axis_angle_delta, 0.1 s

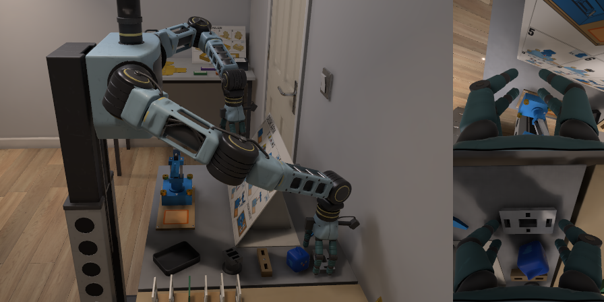R 554 -258 825, -7 0 -100, 0 -100 0, 92, tips 19 -53 131, 19 55 131, -19 54 131, -19 -56 131. L 353 200 975, 0 0 -100, 35 -94 0, 31, tips 18 24 131, 19 -24 131, -19 -24 131, -19 24 131. Base. Camera 227 -1142 1572, 7 90 -43, 100 -7 2

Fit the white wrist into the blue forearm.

right position: 0.1 0.0 -0.8; rotation: -0.30 -0.95 0.08 0.3; gripper: 8.2; thumb: 0.0 0.5 0.0; index: 0.0 -0.5 0.0; middle: 0.0 -0.5 0.0; ring: 0.0 0.4 0.0
left position: 0.0 0.0 0.0; gripper: 3.1; thumb: 0.0 -0.1 0.0; index: 0.0 0.0 0.0; middle: 0.0 0.0 0.0; ring: 0.0 -0.1 0.0
base: 0.0 0.0 0.0
